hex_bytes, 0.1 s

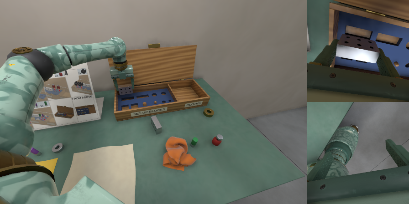R 352 239 -10, 0 100 0, 90 0 -43, 110. L -161 371 521, 0 100 -2, 97 0 22, 76. Base. Head 26 43. Camera 1346, 0 68 73, 100 0 0

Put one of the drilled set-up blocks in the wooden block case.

8008008008008008000008058018807FE7F580C677800800800800800
